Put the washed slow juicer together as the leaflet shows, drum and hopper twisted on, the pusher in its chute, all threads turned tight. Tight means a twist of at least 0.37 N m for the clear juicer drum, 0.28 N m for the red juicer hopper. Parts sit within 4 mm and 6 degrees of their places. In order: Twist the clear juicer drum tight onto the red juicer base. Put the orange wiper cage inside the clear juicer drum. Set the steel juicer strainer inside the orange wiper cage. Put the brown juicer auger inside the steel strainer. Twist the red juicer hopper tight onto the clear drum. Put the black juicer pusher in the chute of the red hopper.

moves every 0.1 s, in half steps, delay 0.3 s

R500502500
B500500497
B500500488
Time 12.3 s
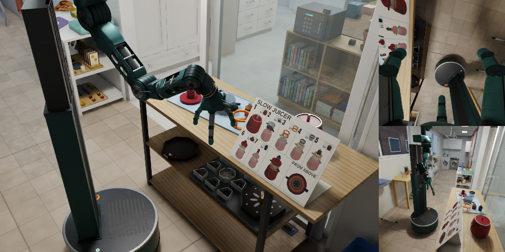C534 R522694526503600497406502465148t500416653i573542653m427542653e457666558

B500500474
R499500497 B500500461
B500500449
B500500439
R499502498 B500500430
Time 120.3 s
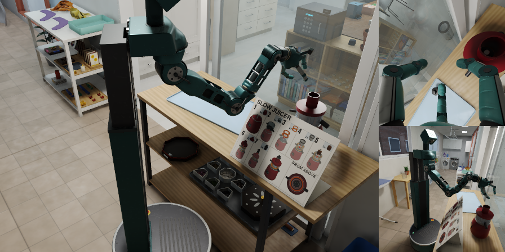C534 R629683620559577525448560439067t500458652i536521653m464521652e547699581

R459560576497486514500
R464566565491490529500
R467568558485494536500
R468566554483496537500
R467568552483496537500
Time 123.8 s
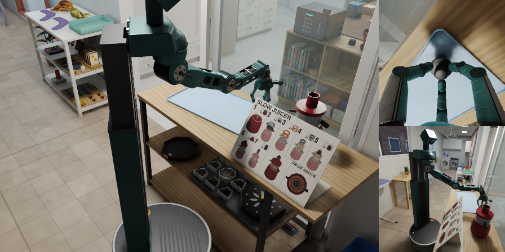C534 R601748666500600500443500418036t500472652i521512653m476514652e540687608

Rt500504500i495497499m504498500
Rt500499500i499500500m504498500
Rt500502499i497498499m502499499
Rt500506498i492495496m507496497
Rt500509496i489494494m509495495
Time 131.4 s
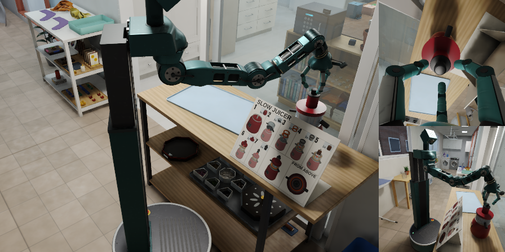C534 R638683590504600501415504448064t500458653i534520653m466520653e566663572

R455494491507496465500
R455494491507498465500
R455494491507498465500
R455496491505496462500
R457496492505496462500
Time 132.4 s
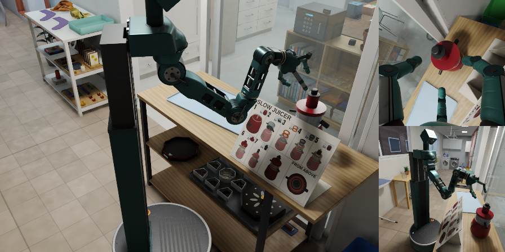C534 R618675586563577513439559447091t500446653i547527653m453527653e547703567

R480498497502498482500
R492500498
R498502500
hold
hold
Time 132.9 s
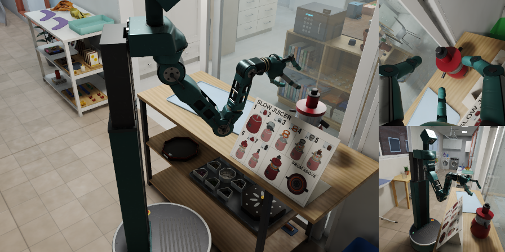C534 R610673584580558517457574448091t500446653i547527653m453527653e534715564

hold
hold
hold
hold
hold
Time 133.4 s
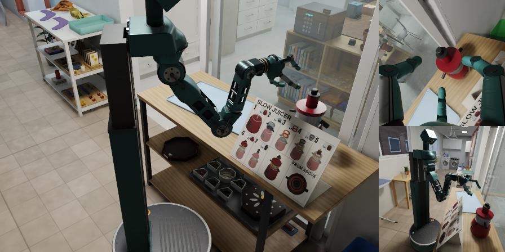C534 R609673584580557517458574448091t500446653i547527653m453527653e534715564

hold
hold
hold
hold
hold
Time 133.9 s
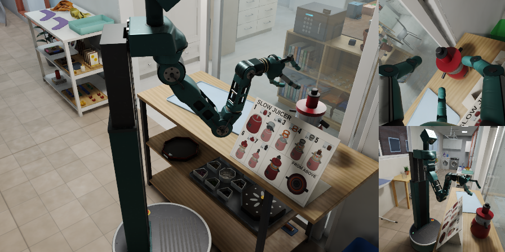C534 R609673584580557517458574448091t500446653i547527653m453527653e534715564

done
